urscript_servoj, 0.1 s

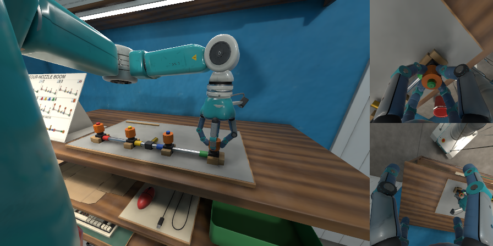R joints 123 34 -79 78 123 -98 -18, 418 -21 360, 0 0 -100, 0 100 0, 126, tips 0 -73 123, 72 0 123, 0 72 123, -72 0 123. L joints 62 58 -58 116 -100 94 5, 408 236 71, 1 1 -100, 45 -89 -1, 24, tips 0 19 122, 18 0 123, 0 -18 122, -19 0 122. Torso joints 420. Base. Head 47 19. Camera 140 69 234, 64 69 -33, 73 -68 0
servoj([2.1448, 0.5929, -1.3834, 1.3547, 2.1483, -1.7041, -0.3196]) # right
rq_move(0) # right
set_thumb([0.000, -0.073, 0.123]) # right
set_index([0.072, 0.000, 0.123]) # right
set_middle([0.000, 0.072, 0.123]) # right
set_ring([-0.072, 0.000, 0.123]) # right
servoj([1.0798, 1.0203, -1.0166, 2.0295, -1.7391, 1.6322, 0.0870]) # left
rq_move(207) # left
set_thumb([0.000, 0.019, 0.122]) # left
set_index([0.018, 0.000, 0.123]) # left
set_middle([0.000, -0.018, 0.122]) # left
set_ring([-0.019, 0.000, 0.122]) # left
set_torso([0.420])
set_base([0.000, 0.000, 0.0000])
set_head([0.8204, 0.3314])

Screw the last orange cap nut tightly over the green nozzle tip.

servoj([1.0937, 1.0261, -1.0356, 2.0288, -1.7238, 1.6205, -0.2770]) # left
rq_move(237) # left
set_thumb([0.000, -0.001, 0.111]) # left
set_index([-0.012, -0.001, 0.103]) # left
set_middle([0.000, 0.011, 0.103]) # left
set_ring([0.010, -0.001, 0.103]) # left
set_base([0.000, 0.000, 0.0001])
